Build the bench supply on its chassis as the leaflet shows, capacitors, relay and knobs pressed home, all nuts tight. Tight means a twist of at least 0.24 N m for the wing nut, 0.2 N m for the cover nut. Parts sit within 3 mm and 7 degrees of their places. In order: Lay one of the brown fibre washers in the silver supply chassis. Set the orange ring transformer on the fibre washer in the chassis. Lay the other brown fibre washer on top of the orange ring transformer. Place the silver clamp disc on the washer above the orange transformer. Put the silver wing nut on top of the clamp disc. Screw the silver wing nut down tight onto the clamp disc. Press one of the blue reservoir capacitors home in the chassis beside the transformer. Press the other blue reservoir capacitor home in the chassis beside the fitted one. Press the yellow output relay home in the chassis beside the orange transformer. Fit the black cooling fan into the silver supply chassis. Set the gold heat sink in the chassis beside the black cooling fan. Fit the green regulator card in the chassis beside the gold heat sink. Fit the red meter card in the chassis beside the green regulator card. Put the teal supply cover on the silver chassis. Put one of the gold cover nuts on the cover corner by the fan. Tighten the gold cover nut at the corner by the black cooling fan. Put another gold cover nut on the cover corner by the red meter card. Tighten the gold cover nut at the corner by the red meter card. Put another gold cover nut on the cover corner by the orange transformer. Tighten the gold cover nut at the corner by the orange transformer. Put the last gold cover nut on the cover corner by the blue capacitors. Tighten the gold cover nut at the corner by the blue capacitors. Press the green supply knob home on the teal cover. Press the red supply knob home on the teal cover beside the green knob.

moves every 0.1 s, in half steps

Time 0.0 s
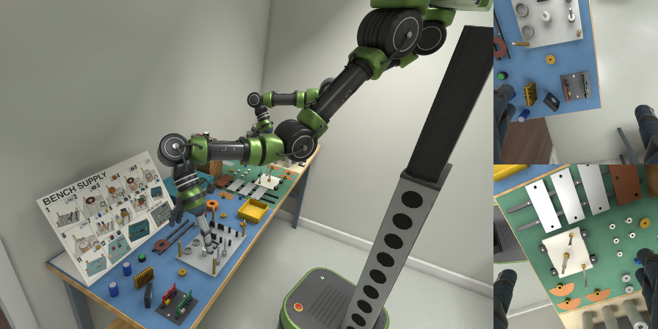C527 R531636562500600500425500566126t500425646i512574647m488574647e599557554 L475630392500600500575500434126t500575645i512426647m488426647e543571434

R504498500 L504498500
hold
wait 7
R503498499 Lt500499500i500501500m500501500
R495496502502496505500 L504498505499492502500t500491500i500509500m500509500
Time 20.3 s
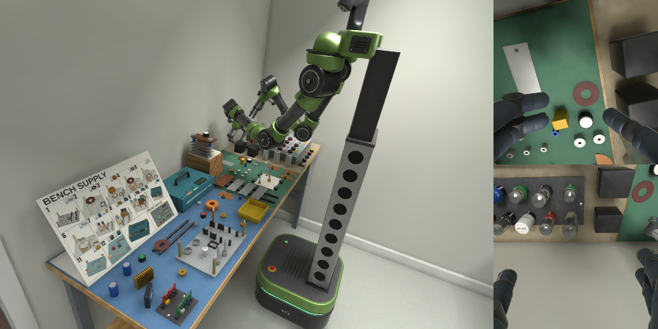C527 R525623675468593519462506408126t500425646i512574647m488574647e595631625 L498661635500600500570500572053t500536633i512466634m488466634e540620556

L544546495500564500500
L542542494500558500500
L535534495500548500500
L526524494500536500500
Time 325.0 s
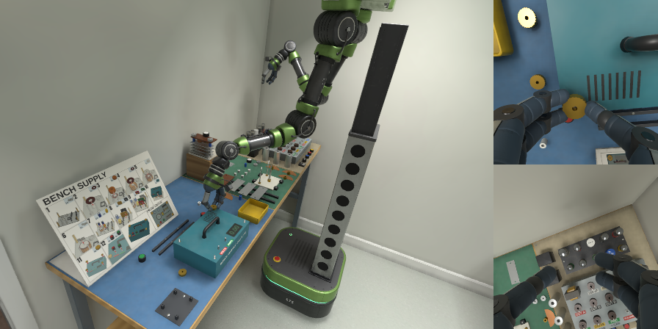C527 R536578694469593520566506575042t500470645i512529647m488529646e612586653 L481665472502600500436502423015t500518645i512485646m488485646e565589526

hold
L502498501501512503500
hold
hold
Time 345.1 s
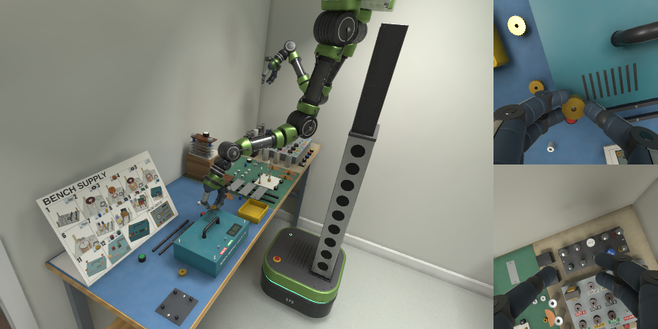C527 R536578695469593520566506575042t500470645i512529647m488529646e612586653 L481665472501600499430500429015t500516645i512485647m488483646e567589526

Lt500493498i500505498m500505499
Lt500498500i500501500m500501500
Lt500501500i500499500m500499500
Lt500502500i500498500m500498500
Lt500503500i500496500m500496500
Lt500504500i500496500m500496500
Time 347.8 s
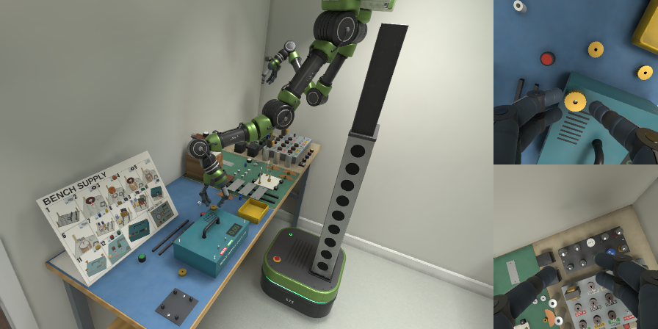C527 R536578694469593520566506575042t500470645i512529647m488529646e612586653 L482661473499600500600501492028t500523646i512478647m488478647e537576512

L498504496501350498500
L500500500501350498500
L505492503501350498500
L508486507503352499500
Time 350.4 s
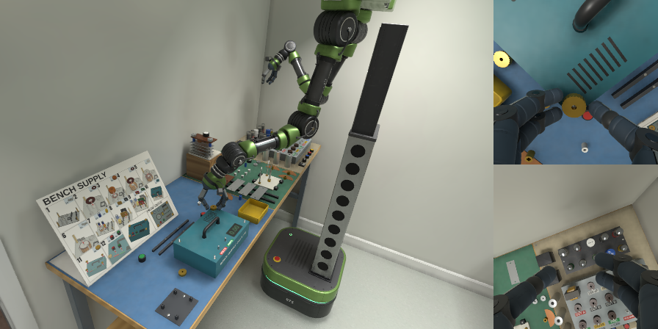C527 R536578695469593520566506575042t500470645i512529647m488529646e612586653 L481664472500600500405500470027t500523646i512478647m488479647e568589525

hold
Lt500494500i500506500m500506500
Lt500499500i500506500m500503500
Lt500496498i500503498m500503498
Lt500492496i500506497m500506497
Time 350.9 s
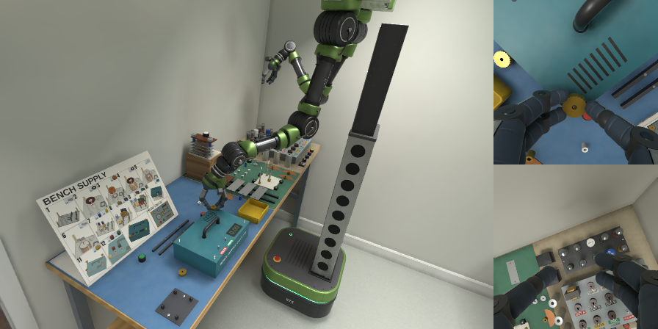C527 R536578695469593520566506575042t500470645i512529647m488529646e612586653 L481664472500600500405500470018t500519646i512483647m488483647e568589525

Lt500490496i500506497m500507497
L502498501t500492497m500506498
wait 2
Lt500492497
hold
L502498501500516500500t500491497m500507498
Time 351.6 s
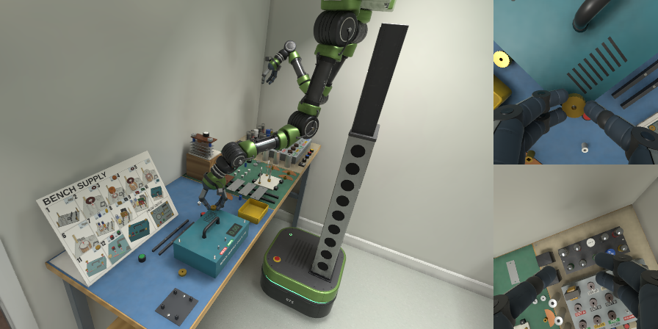C527 R536578694469593520566506575042t500470645i512529647m488529646e612586653 L481665472500600500405500470017t500517645i512483647m488484646e568589525

L502498501500540500500i500507498
L501498503500574500500
L501496503500604500500
L500496504502628501500t500491497
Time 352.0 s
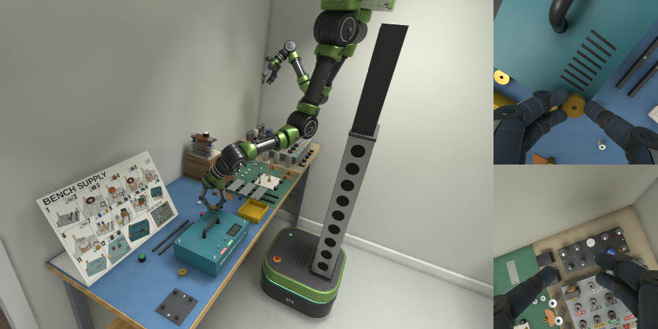C527 R536578695469593520566506575042t500470645i512529647m488529646e612586653 L481665473501600500400501494016t500517645i512484646m488484646e566588522

L500496504502640501500t500490497
L500496504502648501500i500507497m500507497
L502496505501650503500t500490496
L502496504503650502500i500508497m500508497
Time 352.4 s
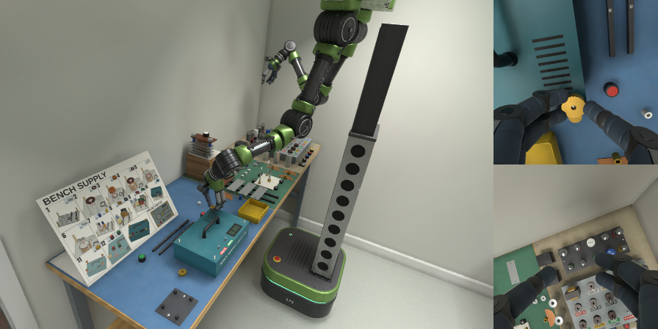C527 R536578694469593520566506575042t500470645i512529647m488529646e612586653 L481665473501600499431501573016t500517645i512484646m488484646e557585514

L504496505503650502500
L505496503503648499500
L505496503503648499500
L505496503501648498500
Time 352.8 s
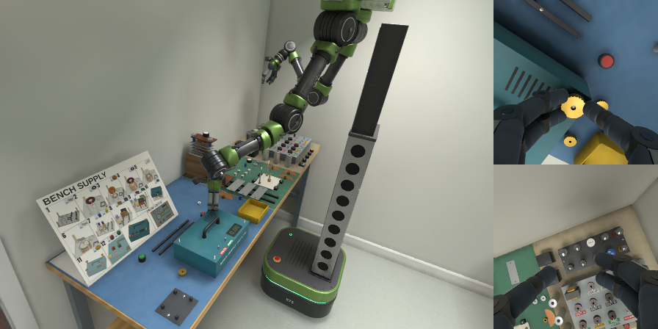C527 R536578694469593520566506575042t500470645i512529647m488529646e612586653 L481665473500600499507501600015t500516645i512484646m488484646e544577505

L506496501501650498500
L506496501501650498500
L506496501501650498500
L506496501501650498500
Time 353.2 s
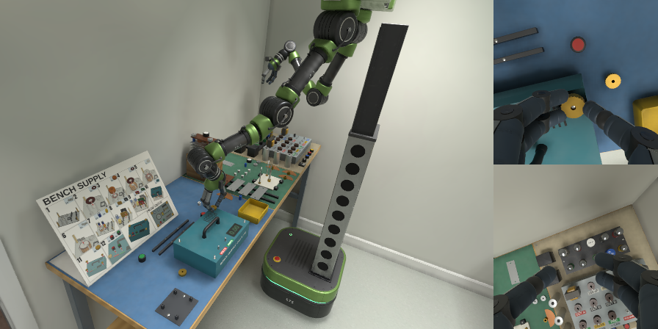C527 R536578694469593520566506575042t500470645i512529647m488529646e612586653 L482665473499600500578500563015t500516645i512484646m488484646e534571504

L505496498498650499500
L505496498498650499500
L504498498498650499500
L504496498498652499500
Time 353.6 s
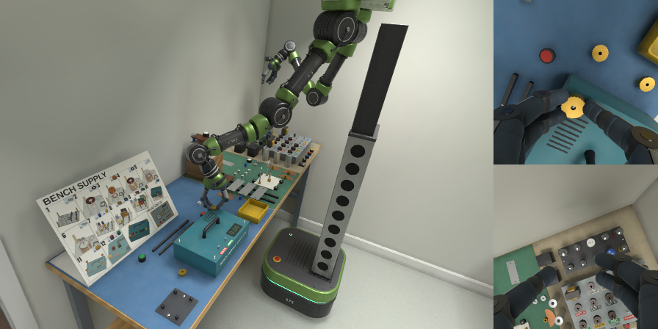C527 R536578694469593520566506575042t500470645i512529647m488529646e612586653 L482665473500600501599500486015t500516645i512484646m488484646e536575511

L502498497497652501500
L501498498497652501500
L501498498497650501500
L501496498497650501500
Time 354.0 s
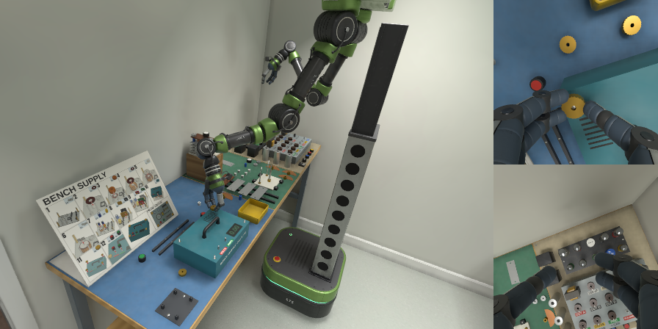C527 R536578694469593520566506575042t500470645i512529647m488529646e612586653 L482665472500600502556501417015t500516645i512484646m488484646e547582519

L500496500496652502500
L500498500498650503500
L499498502498648503500
L500498500497634505500
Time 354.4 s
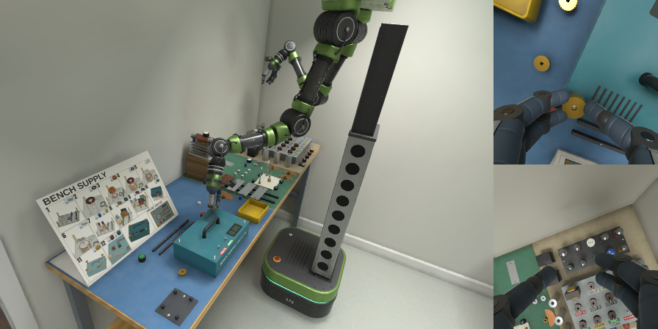C527 R536578694469593520566506575042t500470645i512529647m488529646e612586653 L481665472502600502478502403015t500517645i512485646m488485646e560587524

L502498501497614505500
L502498501497580505500
L502498501497546505500
hold
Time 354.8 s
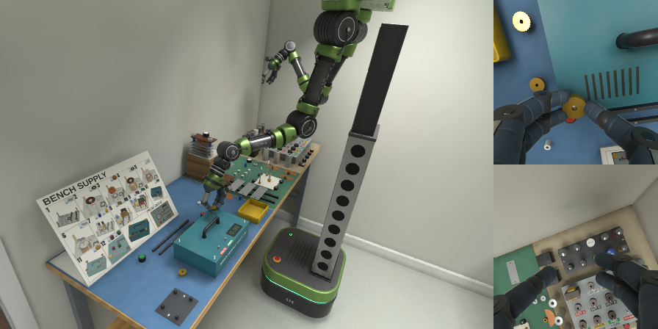C527 R536578695469593520566506575042t500470645i512529647m488529646e612586653 L481665472501600500432501426015t500517645i512485646m488485646e566589526

hold
hold
hold
Lt500492498i500505499m500505499
L502498501500502500500t500497499i500502499m500502499
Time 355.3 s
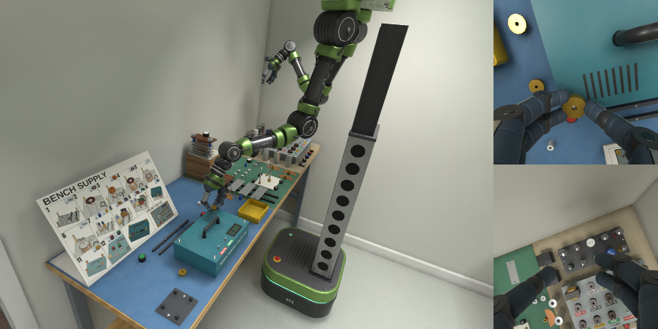C527 R536578695469593520566506575042t500470645i512529647m488529646e612586653 L481665472500600500430500428016t500517645i512485646m488484646e567589526

Lt500501500i500499500m500499500
Lt500502500i500498500m500498500
Lt500503500i500497500m500497500
Li500497500m500497500
Lt500502500
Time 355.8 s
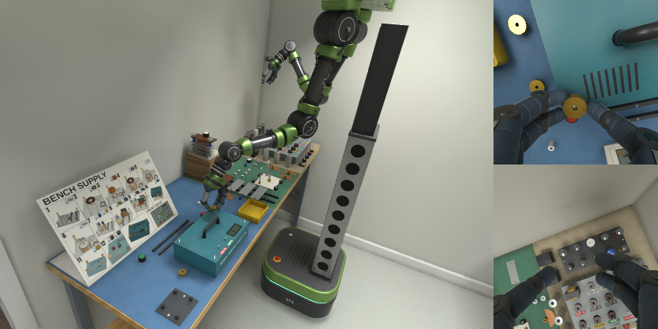C527 R536578695469593520566506575042t500470645i512529647m488529646e612586653 L481665472500600500430500429021t500520645i512482646m488482646e567589526

Li500497500m500497500
Lt500501500
L503490499t500501500i500498500
L503482499500496500500m500499500
L503476499500476500500i500499500
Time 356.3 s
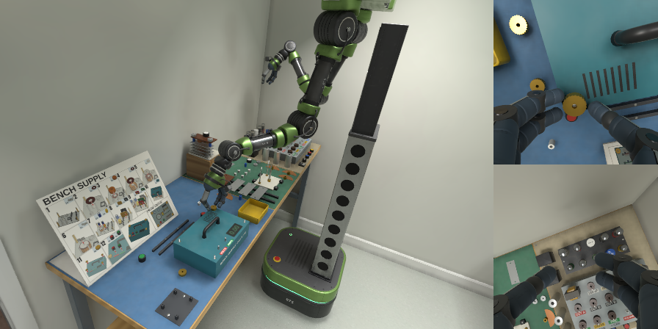C527 R536578695469593520566506575042t500470645i512529647m488529646e612586653 L481663472500600500430500428027t500523645i512479646m488479646e567589526

L502474501500450500500
L502480501500414500500
L503488499500384500500
L503494499500364500500
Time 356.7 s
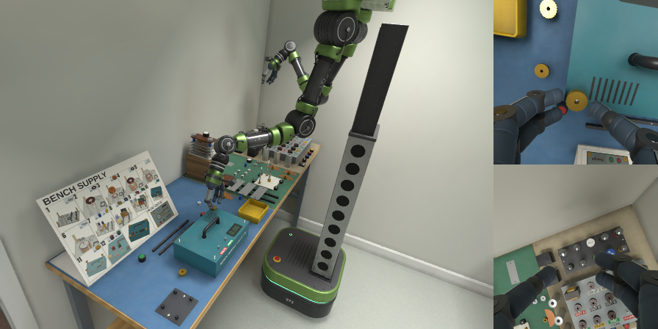C527 R536578695469593520566506575042t500470645i512529647m488529646e612586653 L482661473501600501461501408027t500523645i512478646m488479646e564589526

L502496497498354499500
L503496499498350499500
L503498499498350499500
L504496500498350499500
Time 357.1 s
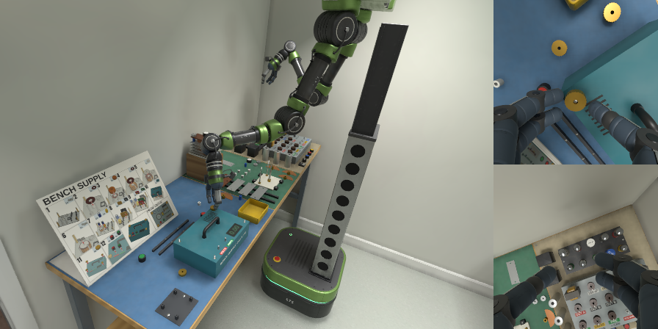C527 R536578695469593520566506575042t500470645i512529647m488529646e612586653 L482661473499600501550501413027t500523645i512478646m488479646e552585522

L503496502498350499500
L503496502499350497500
L502498501501352498500
L501502498501352498500
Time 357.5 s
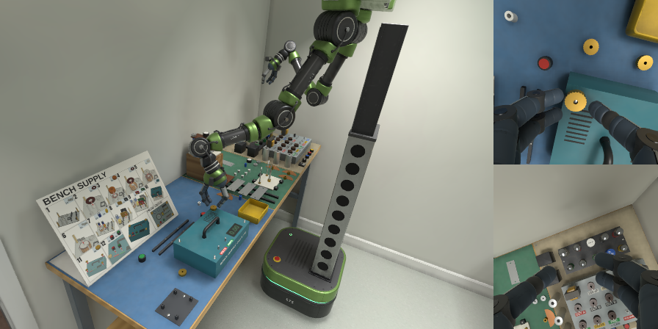C527 R536578695469593520566506575042t500470645i512529647m488529646e612586653 L482661473499600500595501468027t500523645i512478646m488479646e540578514

L499506497501352498500
L498504499501350498500
L500500500501350498500
L503492502503350499500
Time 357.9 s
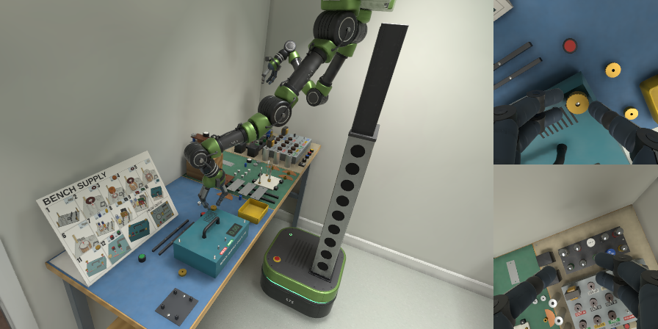C527 R536578694469593520566506575042t500470645i512529647m488529646e612586653 L481662473500600499582501557027t500523645i512478646m488479646e534572505

L507488504503350499500
L509488505502352501500
L506492506502352501500
L504494505502352501500
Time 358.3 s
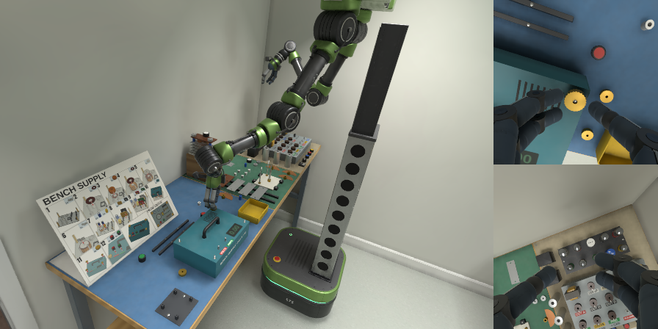C527 R536578694469593520566506575042t500470645i512529647m488529646e612586653 L481661473500600499514501599027t500523645i512478646m488479646e543576505

L501496503502350501500
L502498501502350501500
L502498501502350501500
L503498499502350501500
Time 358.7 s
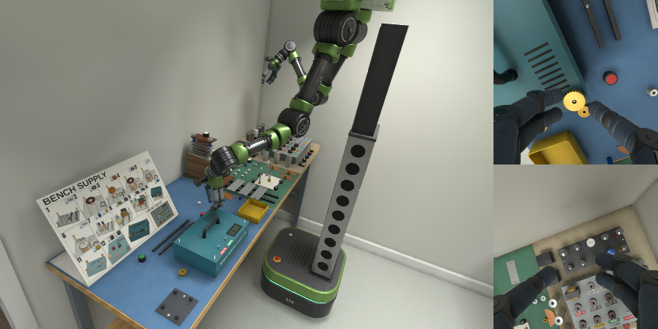C527 R536578694469593520566506575042t500470645i512529647m488529646e612586653 L481661473501600500436501577027t500523645i512478646m488479646e555584512

L503496499501350503500
L503496499499352502500
L502496501499356502500
L502498501498376503500
